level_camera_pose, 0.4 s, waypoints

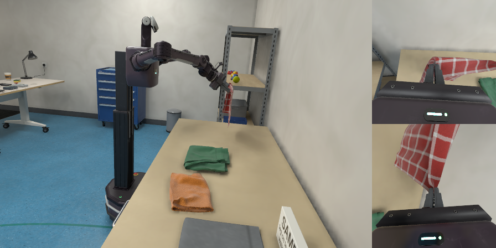R 295 267 1680, 80 58 13, 54 -80 26, 2. L 330 267 1934, 76 55 -35, -33 -15 -93, 2. Base. Camera 1417, 2 29 96, 100 -6 0
R574567670580558513554420526002 L583567733576555465467485407002 B500500500

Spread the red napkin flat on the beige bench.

R573572670580559514555420525000 L582575733572556458458487410000
